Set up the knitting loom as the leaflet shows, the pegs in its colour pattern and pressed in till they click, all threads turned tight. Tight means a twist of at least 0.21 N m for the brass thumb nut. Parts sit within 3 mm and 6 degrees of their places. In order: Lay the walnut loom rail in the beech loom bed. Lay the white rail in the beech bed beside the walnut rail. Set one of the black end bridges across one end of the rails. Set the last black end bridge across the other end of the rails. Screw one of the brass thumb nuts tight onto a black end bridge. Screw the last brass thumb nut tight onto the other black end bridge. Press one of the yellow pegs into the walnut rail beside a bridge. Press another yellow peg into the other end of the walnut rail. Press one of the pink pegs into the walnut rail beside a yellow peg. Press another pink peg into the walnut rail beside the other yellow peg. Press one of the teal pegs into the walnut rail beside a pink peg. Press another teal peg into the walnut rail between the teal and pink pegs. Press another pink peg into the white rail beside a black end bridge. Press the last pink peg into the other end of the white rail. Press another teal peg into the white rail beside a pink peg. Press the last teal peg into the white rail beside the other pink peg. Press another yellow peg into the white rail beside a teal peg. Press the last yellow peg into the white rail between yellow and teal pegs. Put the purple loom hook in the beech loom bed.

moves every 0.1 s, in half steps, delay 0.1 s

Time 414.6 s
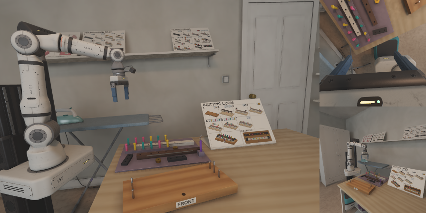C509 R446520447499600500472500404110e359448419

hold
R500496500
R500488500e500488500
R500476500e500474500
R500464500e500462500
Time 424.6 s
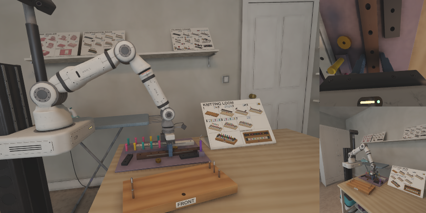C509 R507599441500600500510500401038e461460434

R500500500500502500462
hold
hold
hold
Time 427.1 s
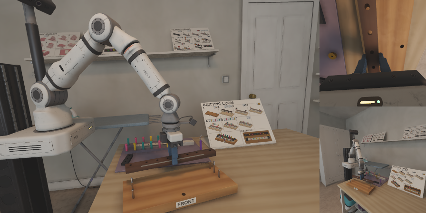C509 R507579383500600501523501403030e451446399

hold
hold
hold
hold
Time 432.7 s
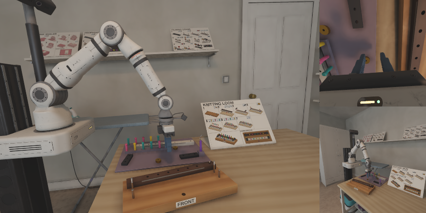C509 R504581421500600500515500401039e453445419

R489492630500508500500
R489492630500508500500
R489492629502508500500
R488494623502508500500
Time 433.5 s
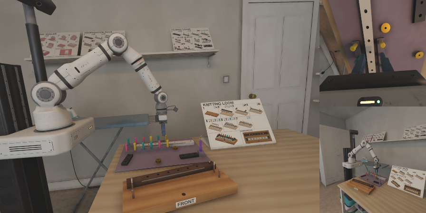C509 R500581469500600499504499400039e448446449

hold
hold
hold
hold
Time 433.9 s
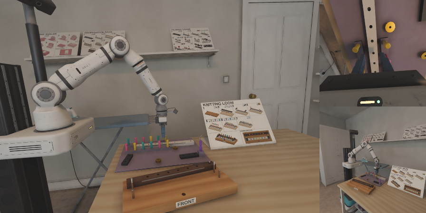C509 R500583471500600500503500400039e449449451

R500516498
R498534499
R500548498
R500550500
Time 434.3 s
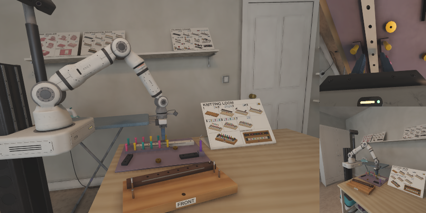C509 R500588471499600500504500400039e451451451

R500544500
R500536500
R500520500
hold
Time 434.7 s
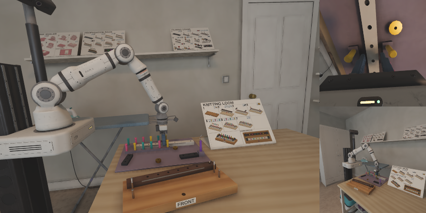C509 R500596471499600500504500400039e454458453

hold
R498500499502498500462
hold
R500500500500500500500
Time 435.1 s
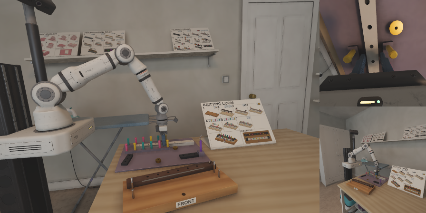C509 R500597470500600500504500400033e454458453

hold
hold
hold
R500474498
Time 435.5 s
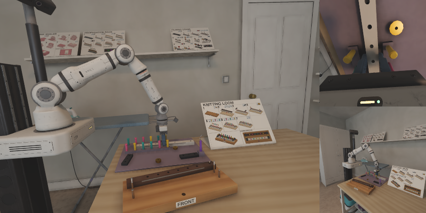C509 R500597471500600500504500400030e454458453

R500446494
R500416485
R501404473
R503402454500498500500
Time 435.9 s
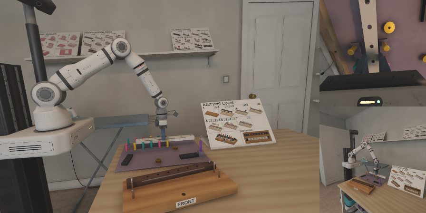C509 R500585469500600500504500400030e451451450

R505410437500496500500
R506428418500494500500
R507444405498494500500
R509464395498496500500
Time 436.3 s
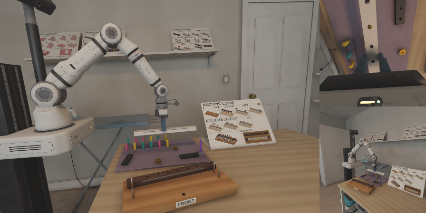C509 R501568454500600501507501400030e444438441

R510478390498496500500
R511490388500494500500
R511498388500494500500
R509508388500494498500
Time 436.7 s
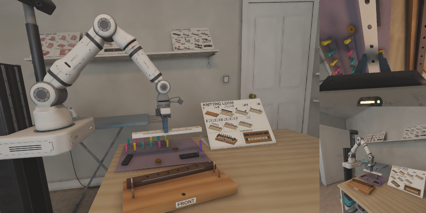C509 R503564431500600501511501401030e443434428

R509514388498494499500
R507516389498494500500
R509514388498494500500
R509514388500494500500
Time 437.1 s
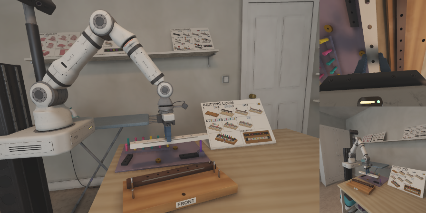C509 R505566408500600500516500401030e445436415

R510516390500494500500
R510516390
R510518390498496499500
R509524395498494499500
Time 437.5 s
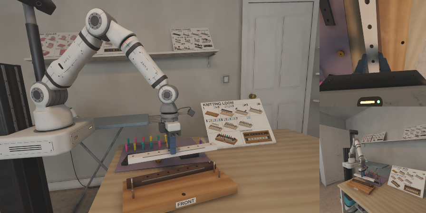C509 R507570385500600501519501402030e447440402

R507532403498494500500
R504538433
R503540464500498500500
R501526489
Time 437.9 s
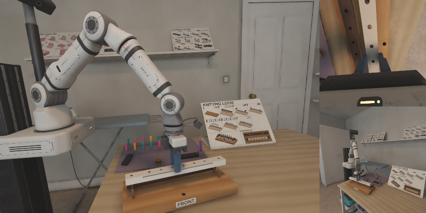C509 R508577368499600500523500403030e450448390

hold
hold
hold
R500498500
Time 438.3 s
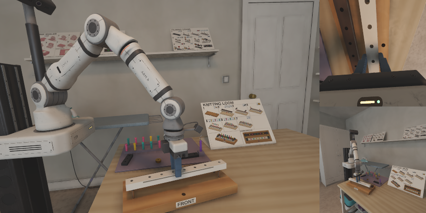C509 R508580367500600500523500403030e451451389

hold
R500500500
R500504500
R500506502
R500506502
R498504500
